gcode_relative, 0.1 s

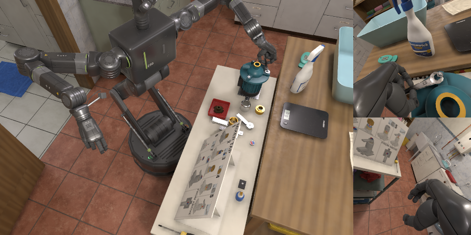R 262 -471 1046, 11 -11 -99, 98 -16 12, 35, tips 15 22 125, 24 72 126, 6 72 125, -10 40 66, -21 39 60. L 421 475 956, 14 -17 -98, -70 -71 3, 2, tips 17 -34 107, 18 -57 109, 7 -45 63, -10 -43 56, -22 -42 51. Base. Camera 876 -569 1976, -44 37 -82, 69 72 -4

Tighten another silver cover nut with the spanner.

T1 G91 G1 X0.0 Y0.0 Z0.0 A0.0 B0.0 C0.0 S35.6
T2 G91 G1 X1.4 Y-0.9 Z-0.2 A-0.1 B-0.1 C-0.1 S0.0
